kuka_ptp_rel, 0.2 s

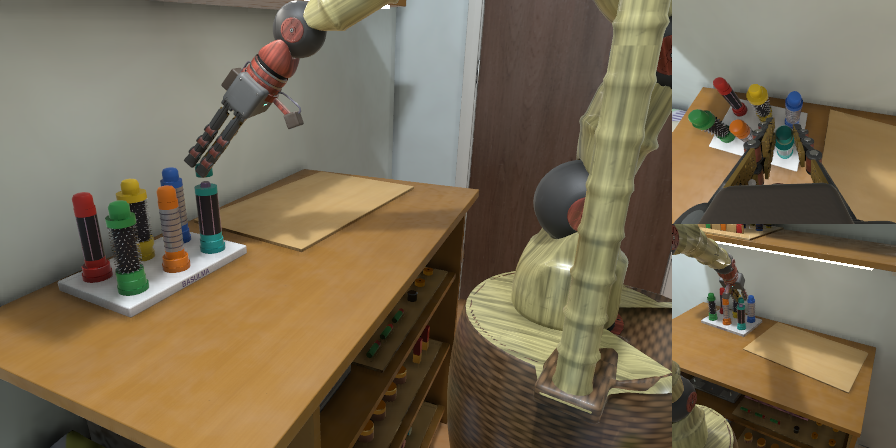R joints -24 -17 37 98 -1 20 1, 598 246 193, 61 26 -75, 39 -92 0, 28. Torso joints 20. Camera -102 790 390, 57 -74 -36, -80 -60 -1

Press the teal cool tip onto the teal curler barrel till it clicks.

PTP_REL {A1 -0.08, A2 -0.01, A3 0.34, A4 0.31, A5 -0.20, A6 -0.64, A7 0.25}
GRIP(16.5)
